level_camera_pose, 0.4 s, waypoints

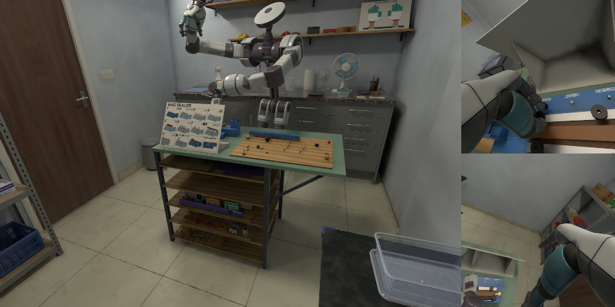R -244 -100 1715, 0 100 0, -63 0 -78, 119, tips 21 -14 152, 30 130 154, 6 130 155. L -125 479 1609, 1 100 -1, -11 1 99, 15, tips 22 -41 153, 33 -76 154, 9 -76 155. Base. Camera 1395, -2 41 91, 100 4 0
R439475679500600500437500422119t500500500i500500500m500500500 L469620652501600499489501599015t500500500i500500500m500500500 B500500500

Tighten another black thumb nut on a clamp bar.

L469620652500600499549500587000t500488497i499505499m500506498
